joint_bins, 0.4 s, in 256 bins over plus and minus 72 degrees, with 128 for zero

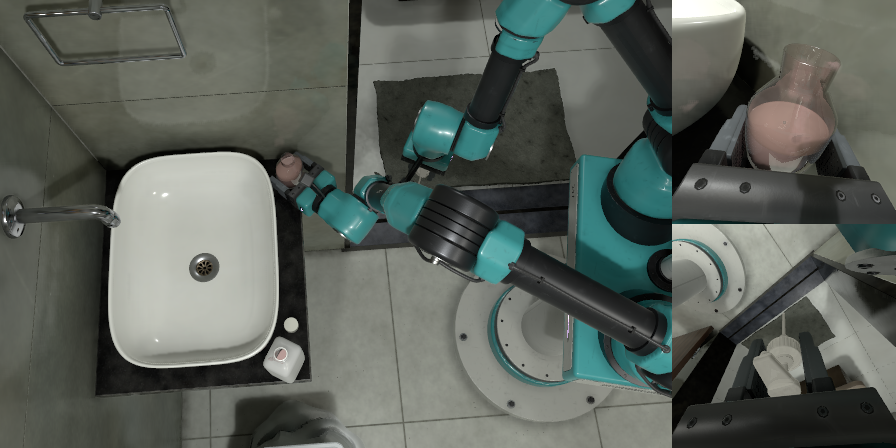R joints -10 39 136 -67 22 0, 486 -154 821, 1 0 -100, 97 -25 1, 33. L joints -20 74 90 -10 -56 -15, 776 -112 794, 84 -53 -14, -54 -84 0, 66. Camera 576 433 2077, 6 -32 -94, -99 -15 -1

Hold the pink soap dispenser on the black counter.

120 125 120 155 134 90 77 133 121 149 107 117 132 167
